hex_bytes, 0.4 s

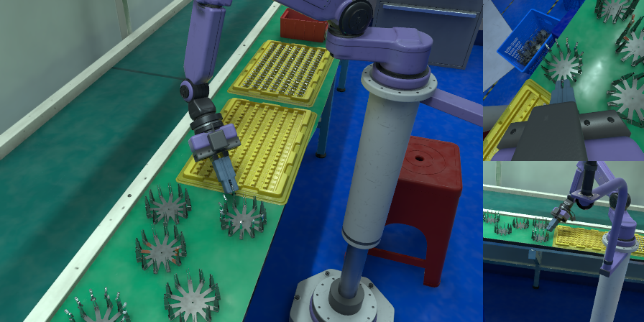R -24 625 695, 34 71 -61, -91 8 -41, 4. Camera 673, 0 62 78, 100 0 0

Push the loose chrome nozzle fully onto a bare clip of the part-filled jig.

81780882D7DC69C7FEFEA
